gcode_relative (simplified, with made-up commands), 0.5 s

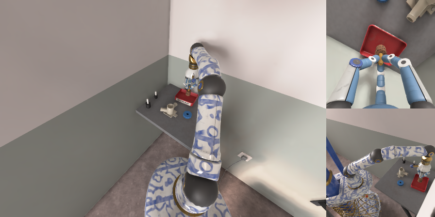R 633 -189 923, 0 -1 -100, 74 68 0, 6, tips 0 -11 146, 10 6 146, -10 6 146. Base. Head -12 48. Camera 17 134 1438, 65 -14 -74, -21 -98 0

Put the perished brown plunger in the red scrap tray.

G91 G1 X0.0 Y0.1 Z-33.8 A0.0 B0.0 C0.0 S0.0
